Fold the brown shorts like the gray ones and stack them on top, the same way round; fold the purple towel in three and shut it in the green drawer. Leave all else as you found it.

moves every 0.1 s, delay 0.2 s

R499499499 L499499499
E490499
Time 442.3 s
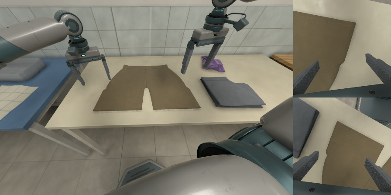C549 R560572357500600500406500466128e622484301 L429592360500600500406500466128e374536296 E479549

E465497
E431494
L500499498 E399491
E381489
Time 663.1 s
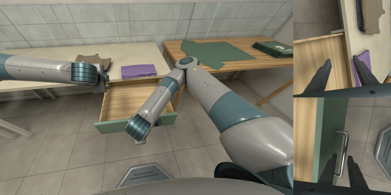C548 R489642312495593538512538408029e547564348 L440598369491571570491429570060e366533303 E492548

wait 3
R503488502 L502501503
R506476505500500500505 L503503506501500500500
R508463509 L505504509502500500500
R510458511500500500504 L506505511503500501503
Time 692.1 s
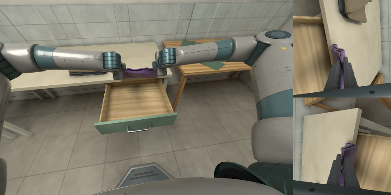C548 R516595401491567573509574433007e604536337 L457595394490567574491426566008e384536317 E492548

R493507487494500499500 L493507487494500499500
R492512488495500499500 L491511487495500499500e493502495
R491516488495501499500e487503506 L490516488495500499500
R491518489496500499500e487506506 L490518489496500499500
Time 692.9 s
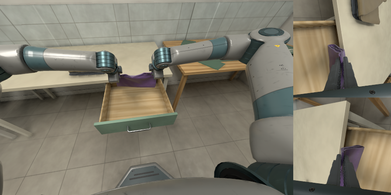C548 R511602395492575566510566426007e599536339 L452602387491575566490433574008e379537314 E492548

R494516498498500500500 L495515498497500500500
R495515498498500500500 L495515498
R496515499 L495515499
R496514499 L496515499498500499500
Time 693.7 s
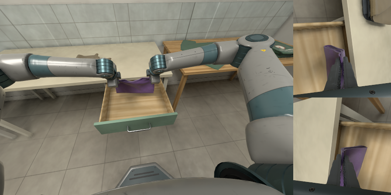C548 R508612394492578562510563423007e595541341 L449612387492578562490437577008e377542314 E492548

R498511501499500500500 L498511501498500500500
R499510501 L498510501
R499507500499500500500 L499507500
hold
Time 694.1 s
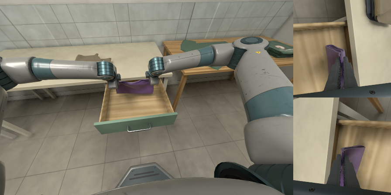C548 R507617395492579561510562422007e594543342 L448617388492579561490438578008e377545314 E492548

hold
hold
L500499499
hold
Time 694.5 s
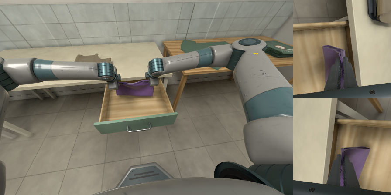C548 R507617395493579561511561422007e594544342 L448617388492579561490438578008e377545314 E492548

hold
hold
R501499499
hold
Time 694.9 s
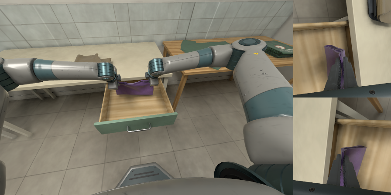C548 R507617395492579561510561422007e594544342 L448617388492579561490438578008e377545314 E492548

hold
hold
hold
hold
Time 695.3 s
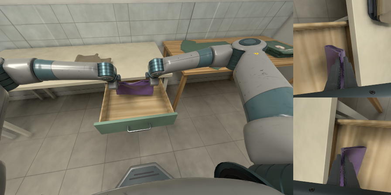C548 R507617395492579561510561422007e594544342 L448617388492579561490438578008e377545314 E492548

hold
hold
hold
hold
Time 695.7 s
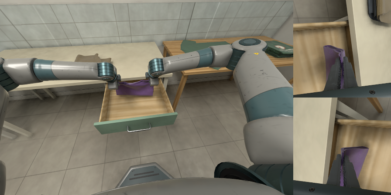C548 R507617395492579561510561422007e594544342 L448617388492579561490438578008e377545314 E492548

hold
hold
hold
hold
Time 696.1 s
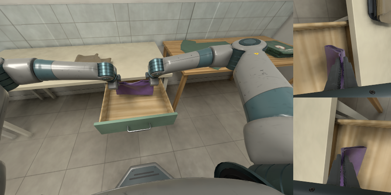C548 R507617395492579561510561422007e594544342 L448617388492579561490438578008e377545314 E492548

hold
hold
hold
hold
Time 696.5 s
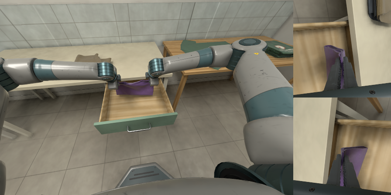C548 R507617395492579561510561422007e594544342 L448617388492579561490438578008e377545314 E492548

R500499501 L500500501
R500499503 L500500503
R500500505 L500501505
R500500506 L499501506
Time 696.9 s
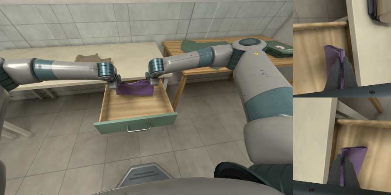C548 R507617396492579561510561422007e594544342 L448618388492579561490438578008e378546314 E492548

R499500506 L499502506
R499500506 L499502506
R499501506 L499502507
R499501506 L499503507e504501503
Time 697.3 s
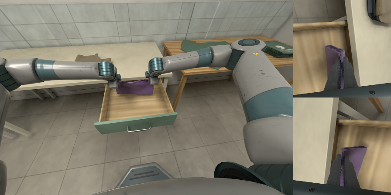C548 R507618398492579561511561422007e593545342 L448619390492579561490438578008e378546315 E492548

R499502506 L500503507e504501503
R499502506 L500504507e504501503
R500502506500500501500 L499504507
R500502506 L499504507
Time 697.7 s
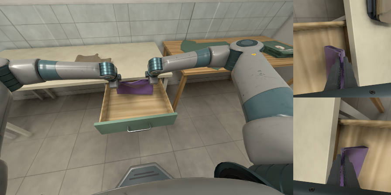C548 R506619400493579561510561422007e592545343 L447620393492579561490438578008e379547315 E492548

R500502506 L499504506
R499503506 L499505506
R499503506 L499506507
R499504506 L499508508
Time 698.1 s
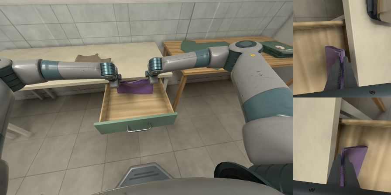C548 R506620403492579561510561422007e592546343 L447622396492579561490438578008e380548316 E492548

R499504506 L499509508
R499505505 L499510508
R499505505 L499510507
R499506505 L498510506
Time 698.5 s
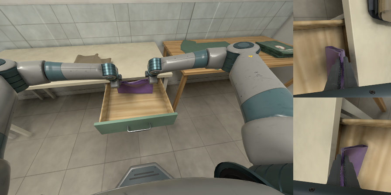C548 R506622405492579561510561422007e591548343 L447625399492579561490439578008e381550317 E492548

R500506504 L499510505
R500506502 L500509503
R500505500 L500508501
R500504497 L500506498
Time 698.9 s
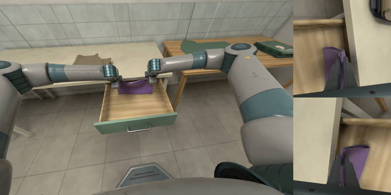C548 R506624406492579561510561422007e591549344 L447629401492579561490438578008e382552317 E492548

R501503494e500499500 L501504494
R502503490e500501500 L501503490
R502502487e503499499 L502503486
R503503484e504504499 L502503484
